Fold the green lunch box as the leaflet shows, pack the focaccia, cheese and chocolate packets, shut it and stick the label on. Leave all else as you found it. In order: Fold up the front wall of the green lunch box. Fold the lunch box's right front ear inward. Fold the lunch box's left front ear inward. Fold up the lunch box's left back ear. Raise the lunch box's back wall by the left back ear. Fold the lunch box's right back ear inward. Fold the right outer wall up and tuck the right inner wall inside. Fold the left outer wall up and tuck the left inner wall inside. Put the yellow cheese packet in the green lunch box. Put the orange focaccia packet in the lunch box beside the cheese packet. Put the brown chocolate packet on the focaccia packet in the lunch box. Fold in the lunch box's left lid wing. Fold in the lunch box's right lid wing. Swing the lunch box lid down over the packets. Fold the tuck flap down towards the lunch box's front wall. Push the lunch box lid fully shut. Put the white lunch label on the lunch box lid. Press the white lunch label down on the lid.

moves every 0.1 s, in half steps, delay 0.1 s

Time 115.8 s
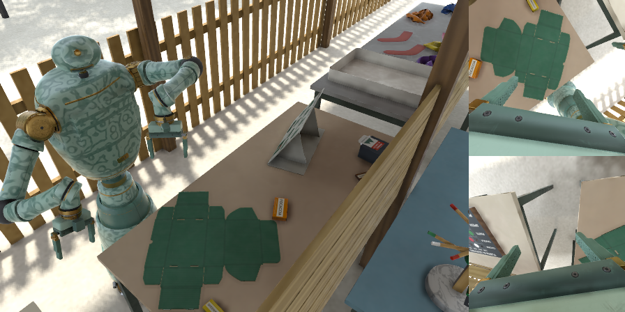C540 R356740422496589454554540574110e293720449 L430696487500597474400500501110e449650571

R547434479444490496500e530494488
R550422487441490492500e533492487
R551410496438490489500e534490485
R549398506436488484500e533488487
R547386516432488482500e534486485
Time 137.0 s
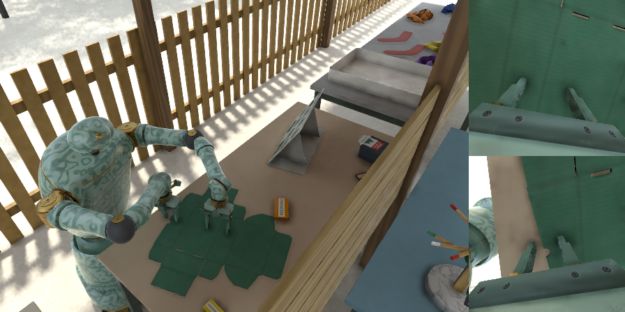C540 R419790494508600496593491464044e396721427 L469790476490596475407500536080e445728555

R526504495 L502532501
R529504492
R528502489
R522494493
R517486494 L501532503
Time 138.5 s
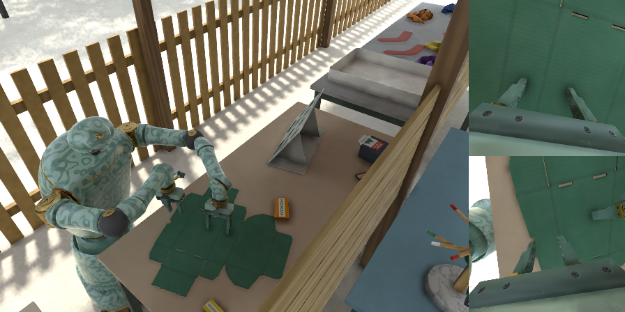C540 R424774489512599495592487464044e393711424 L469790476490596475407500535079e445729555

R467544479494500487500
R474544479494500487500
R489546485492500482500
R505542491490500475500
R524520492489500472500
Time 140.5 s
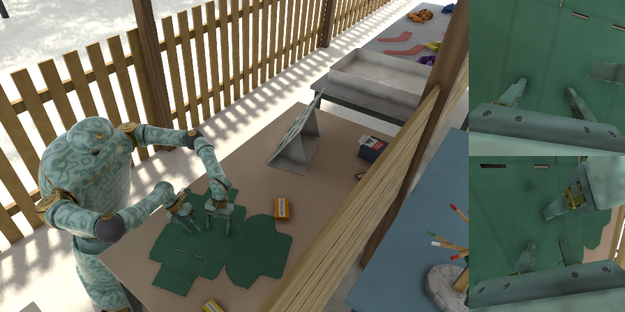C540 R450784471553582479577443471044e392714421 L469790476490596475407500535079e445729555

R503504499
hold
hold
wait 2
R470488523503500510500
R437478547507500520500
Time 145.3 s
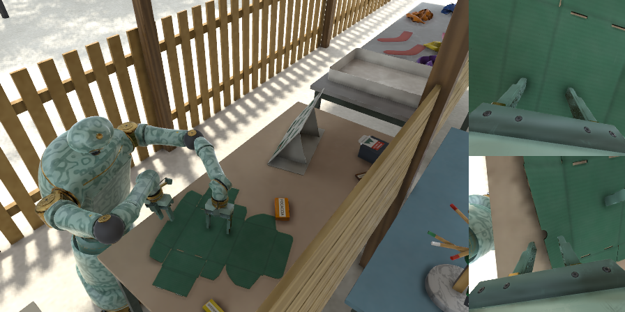C540 R416781485522597492591476465044e391713420 L470790476490596475406500535079e445729555

R525520490489500472500
R537492486489500472500
R538466485490500475500
R535448486492500477500
R541444483492500482500
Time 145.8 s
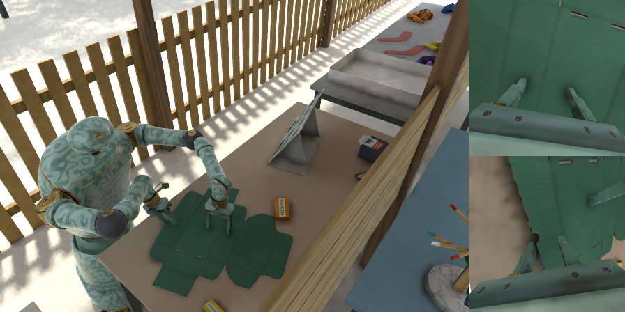C540 R421783482545588483582452468044e392709424 L470790476490596475406500535079e445729555

R551452479494500487500
R562466477497500492500
R570480473
R576500469
R579520468
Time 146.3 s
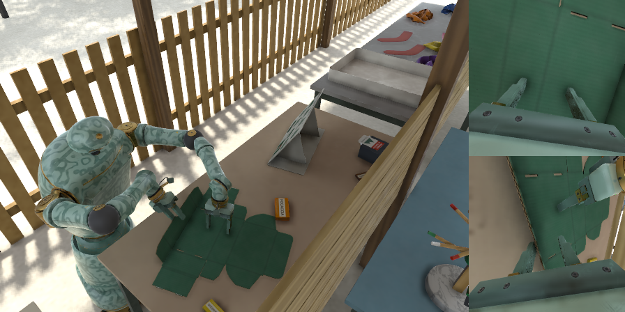C540 R434772477553582480577443471044e388703422 L470790476490596475406500535079e445729555

R568538473
R553548480
R535554486
R525556490
R518550492
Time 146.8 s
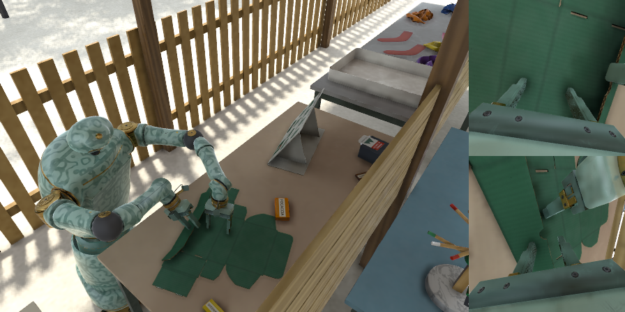C540 R447779472553582480577443471043e390710421 L470790476491596475406500535079e445729555

R516544493
hold
hold
R508526497
hold
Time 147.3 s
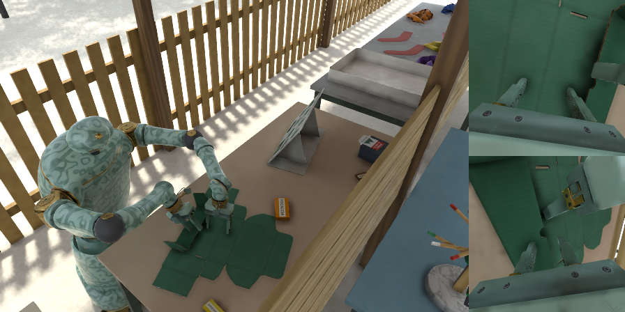C540 R449782471553582480577443471043e391712421 L470790476490596475406500535079e445729555

hold
R490490505
R468458511
R443444515
R427450511
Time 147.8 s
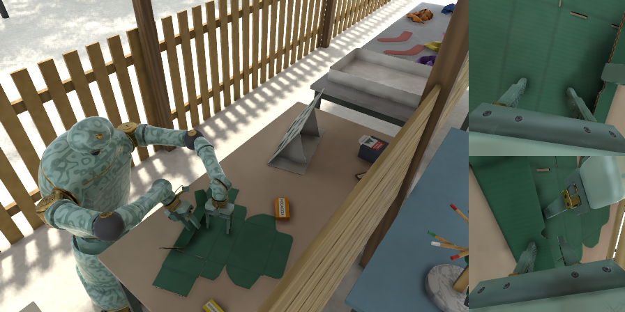C540 R444776473553582479577443471044e389707421 L470790476490596475406500535079e445729555

R415470504
R407488496502500505495
R411506485508500512500
R425524473513500516485
R440538462520498521500
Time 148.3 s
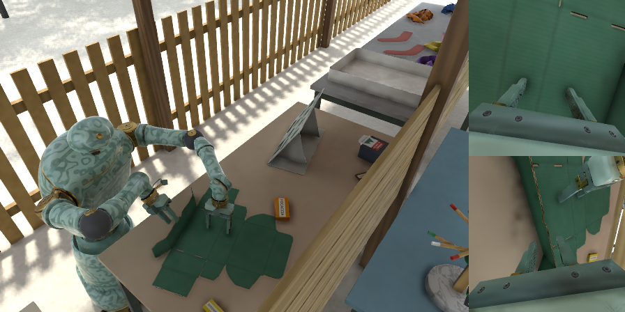C540 R424771473551584482578445470039e383702415 L470790476490596475406500535079e445729555

R451548455525498525490
R457552449529496526500
R462550449529496526493
R467544447524498520500
R478536445518500513500
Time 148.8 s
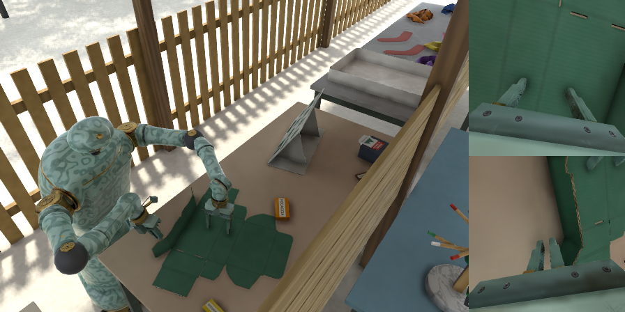C540 R411782461534594502588469463012e367716394 L470790476490596475406500535079e445729555

R502522439508502497500
R528508434496504483525
R544498446493504484500
R553492467496502494540
R551494496504498512529
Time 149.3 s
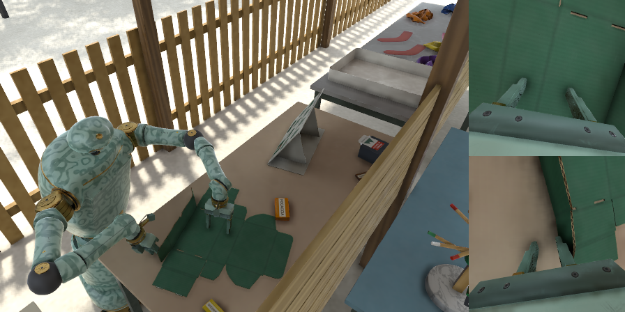C540 R413786446537593507586469460037e350723385 L470790476490596475406500535079e445729555

R546496520510494525500
R545502539513492533497
R547506550513492533475
R545506560511494528500
R535498565507496520481
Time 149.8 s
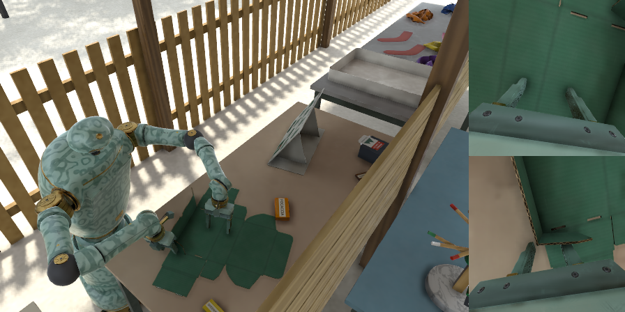C540 R425785452517597516592490462041e365721392 L470790476490596475406500535079e445729555

R520480565505498510500
R507464560
R500472539
hold
hold
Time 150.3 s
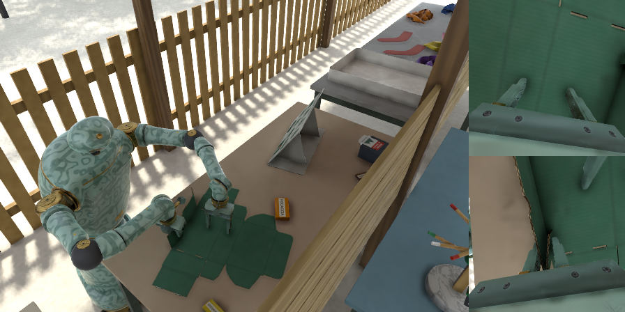C540 R429780467507598519593500464022e378719402 L470790476490596475406500535079e445729555

hold
R503502499500500500490
hold
hold
R500502500500500500497
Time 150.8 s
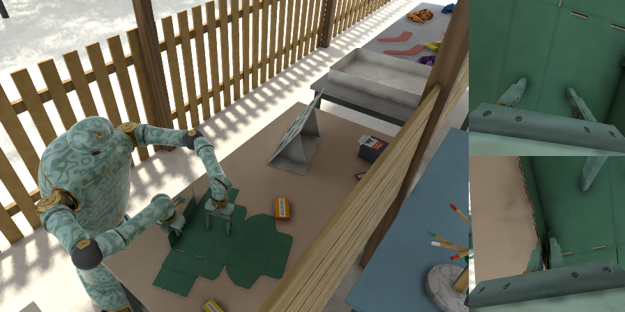C540 R429780467508598519593499464013e378719402 L470790476490596475406500535079e445729555

hold
R500502500501498503494
R500502500501498503494
hold
hold
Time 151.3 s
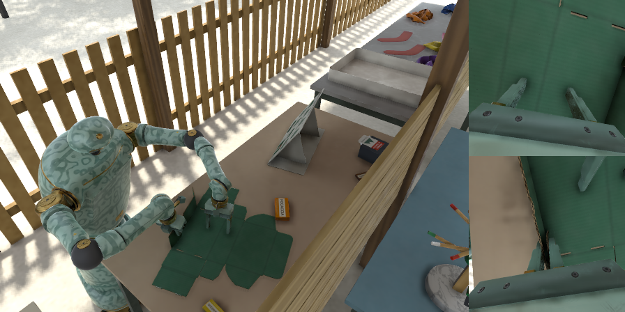C540 R429780467509598519593498463010e377719402 L469790476490596475407500536079e445729555

R497502501502498505500
hold
hold
R503502499500500500500 L503502499500500500500
hold
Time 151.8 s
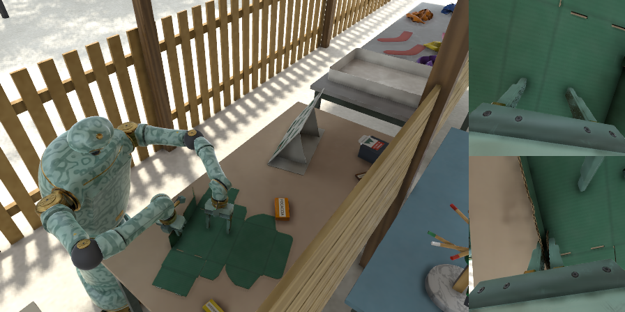C540 R429780467509598519593498463010e378719402 L469790476490596475407500536079e445729555

hold
hold
hold
R497502501501498503500
R495504502
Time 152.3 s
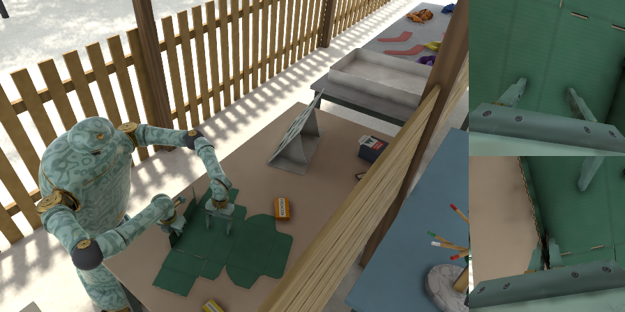C540 R430780466509598519593498463010e377718402 L470789475490596475407500536080e445728555

R495504502501498503500
hold
hold
R497478501
R499450502501498503510
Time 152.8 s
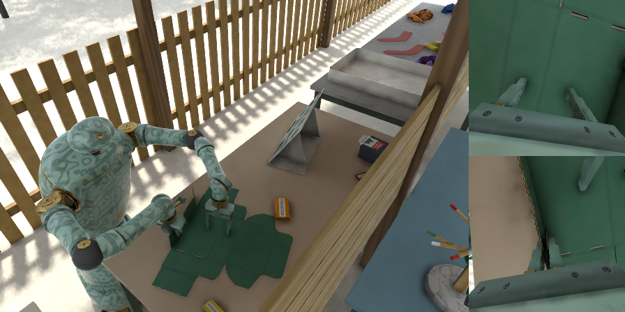C540 R429780466509598519593499463010e377718402 L470789475490596475407499536080e445728555

R505428504502498501508
R519430507504498500526 L499498502
R549454512512498496500 L497470514501500498500
R574484520517500494540 L496438528
R578506521520500493500 L492432555503502499500
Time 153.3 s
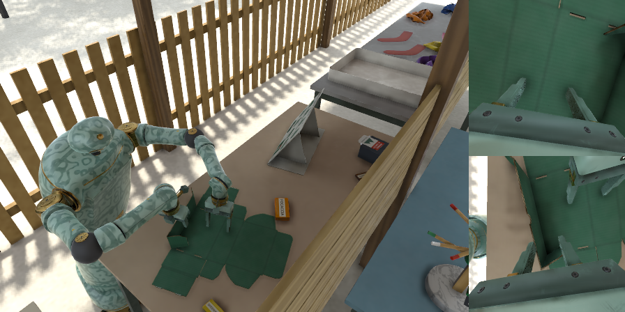C540 R436766468509596525593500464061e378713404 L470786477491597476407500536080e445727556

R569520520518500492500 L489446579504502500500
R546546513513500494500 L488458592504500500500
R521570506 L488458592504500500500
R506586502 L485460590504500500500
R500586500 L481462589504500500460
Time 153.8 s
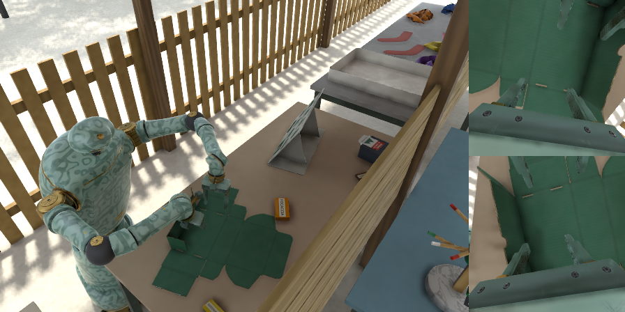C540 R449776472513593535593501465070e384722408 L467772498492597479407500536080e446717576

R498568499 L467468580504500500460
R498546499 L451476567503500499460
R498532499 L429486550502500501462
R497528501 L415494538
R497528501 L407500531
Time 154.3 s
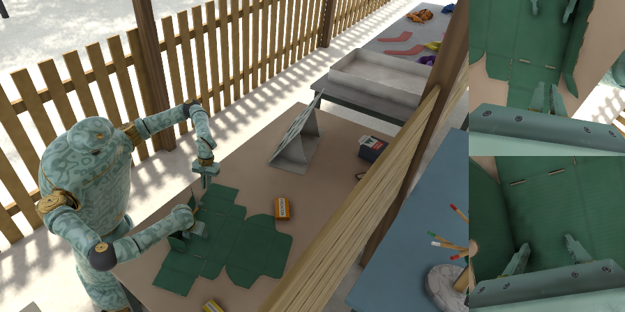C540 R449788472514592535593500464070e385731408 L455766515493598480407501536012e441713595

L404502527
L404502527
R497528501 L411502526
L442502516
hold
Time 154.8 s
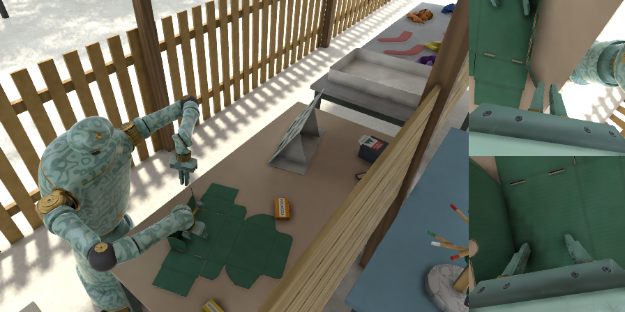C540 R449788472514592536593500464070e385731408 L431766522493598480407501536012e437714605

hold
hold
hold
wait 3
L505502498
hold
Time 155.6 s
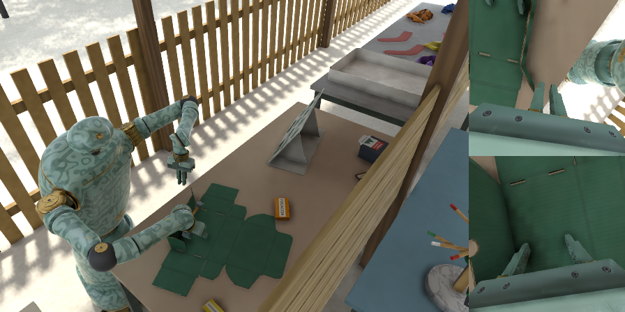C540 R449788472514592536593500464070e385731408 L430766523493598481407500536012e437714606

hold
hold
R497530501 L505538493497498492500e502508501
R497532501 L507576488495498485500
L506594485492496482500
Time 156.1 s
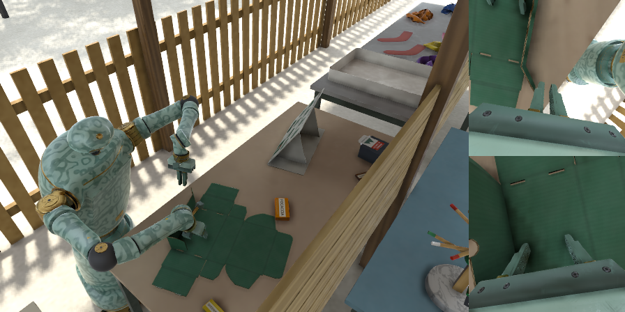C540 R449788472514592536593499464070e385731408 L430769522495598480406502535012e437714606

L509590488493496480500
L525564501492494477500
L544536513490494475500
L562514517489494474500
L568502511492496477537
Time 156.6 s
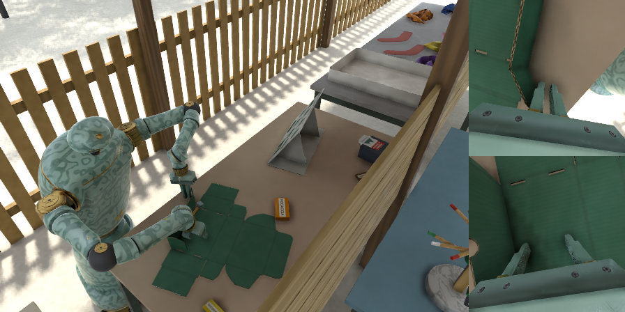C540 R449788472514592536593500464070e385731408 L435787521514595473407522531012e438723607

L561494498497498490500
L546492481502500505539
L527494463508504518500
L512498451511506528495
L504502439511508532500
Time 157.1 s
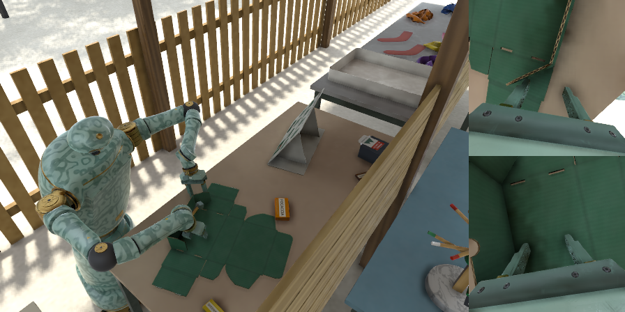C540 R449788472514592536593499464070e385731408 L448786519518594472408526530066e438723606

L500506434511508532479
L492502433510506525500
L482494435507504516482e516490425
L473478442e508478441
L470464450e503478458
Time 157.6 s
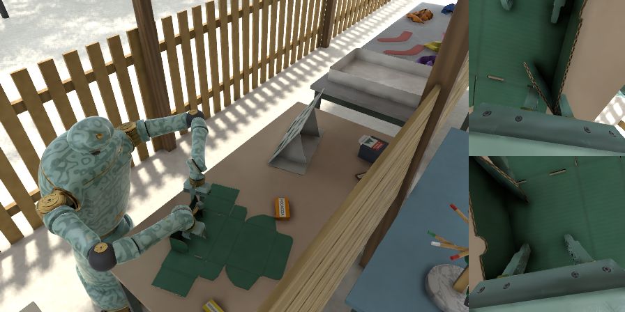C540 R449788471514592535593499464069e385731408 L446786504493598481407500536022e445722586

L477472472e500486483
L491488490
hold
hold
L502502501499500502490
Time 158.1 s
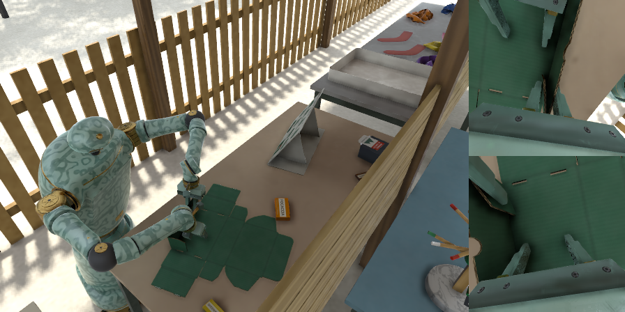C540 R449788471514592536593499464069e385731408 L441781497493598481407500536022e446719580

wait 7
L502502501
hold
hold
L502476501
L504448501500500500538
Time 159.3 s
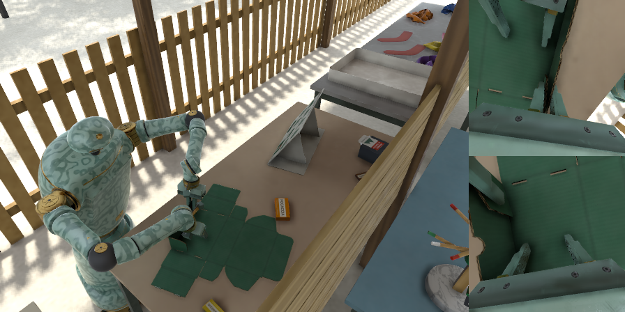C540 R449788471514592536593499464069e385731408 L441781497492598481407500536012e446719580

L507428503501504498500
L515432506501510496500
L525458512500522494500
L535484520500532489500
L541496522501536487500
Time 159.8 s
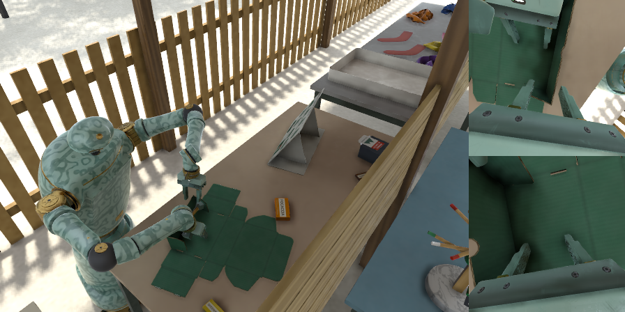C540 R449788471514592536593499464069e385731408 L444767499494598481410503544050e444711582

L543498523501536485500
L543500523503536486500
L543500523502536488500
L542502518501536487500
L543504517501536485500
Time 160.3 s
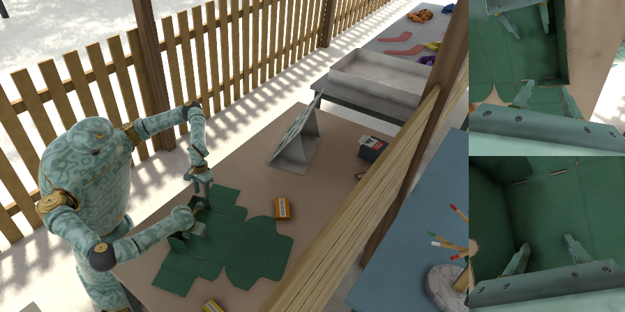C540 R449788471514592536593499464069e385731408 L454766505500599483430512570050e443709585

L542508514503536486500
L545510511503536486500
L549516506502536488500
L552522503502536488500
L554526499503538486500
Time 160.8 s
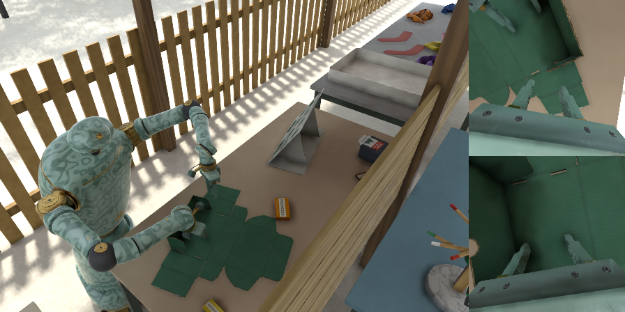C540 R449788471514592536593499464069e385731408 L466768508506599484458517589050e442710587

L555528496503538486500
L554530493505536487500
L555532491505536487500
L555532491505536487500
L555532491503536486500
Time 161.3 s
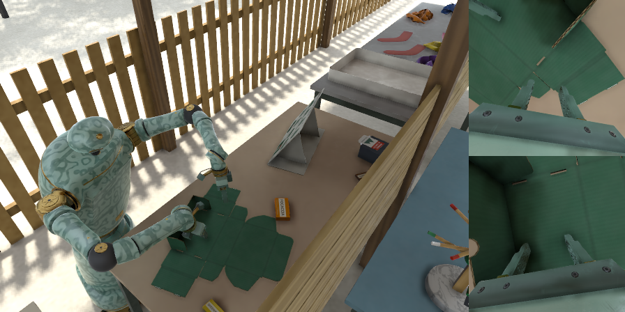C540 R449788471514592536593499464069e385731408 L479775507512598484492517598050e444713582

L555532491503536486500
L554532493503536486500
L554532493503536486500
L550530492503534486500
L533518493504522491500
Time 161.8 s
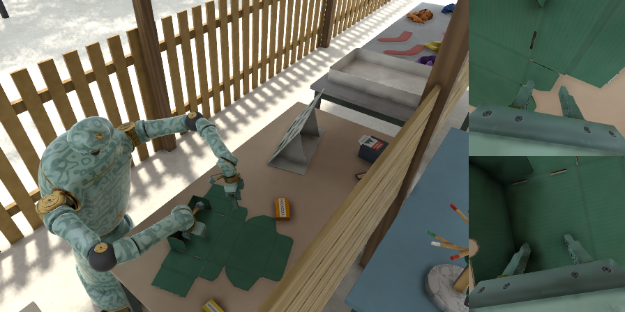C540 R449788471514592536593499464069e385731408 L493783505517597482526513596050e446719576

L513508499
hold
hold
hold
L504512495
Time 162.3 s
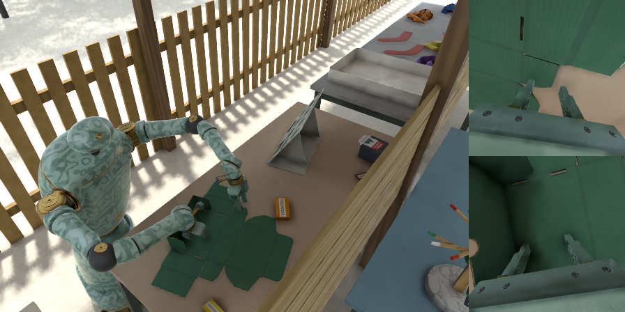C540 R449788471514592536593499464069e385731408 L497785504520596482536510593050e446721574

L505522491500502500500
L505530491
L505528491498502499500
L502518490498502499500
L499508487
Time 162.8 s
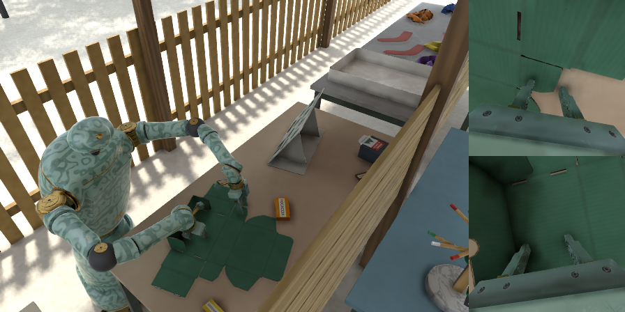C540 R449788471514592535593499464069e385731408 L498789502520596481537510592050e447724572

L496508481
L495508479
L495508479
L495506481
L495498481
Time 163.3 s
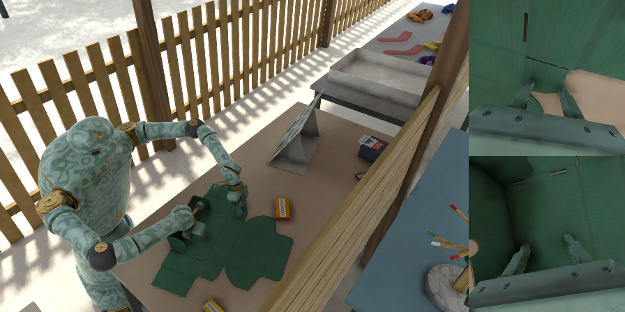C540 R449788471514593535593499464069e385731408 L497790500521596483537509593051e447723569

L495490481
L494478483
L492472482
L491464479
L489460474
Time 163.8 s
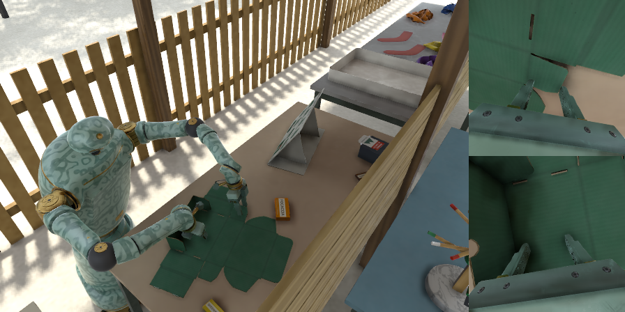C540 R449788471514593535593499464070e384731408 L497785498521596483538509592051e446721568

L485456462
L483460459497500503495
L499478497
L519506546
L529536565
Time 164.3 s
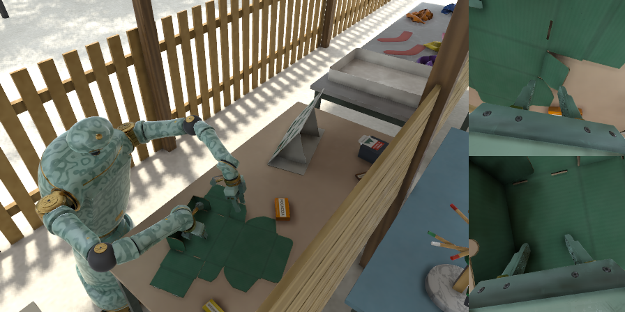C540 R449788471514592536593500464070e385731408 L495775495520596482538509592046e445716565

L522560549
L510568519
L501556496500500500497
L493530478
L492508471
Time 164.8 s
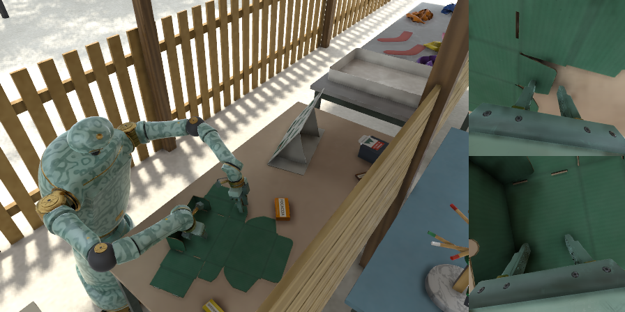C540 R449788471514592535593500464070e384731408 L498788502520596481538510592043e447723572

L495500479
hold
hold
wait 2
L498482489
L493460478
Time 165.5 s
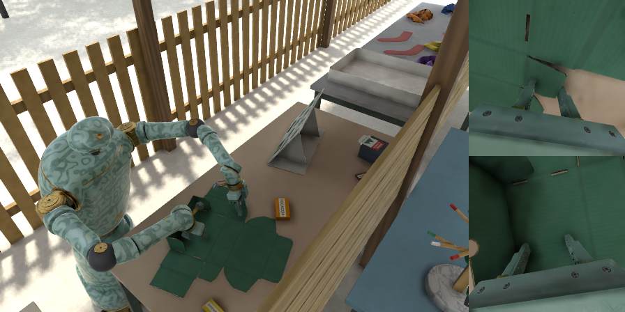C540 R449788471514593535593500464070e385731408 L497788499520596481538510592043e447723569

L488452463
L484462453
L477472438
L472484427
L471504425
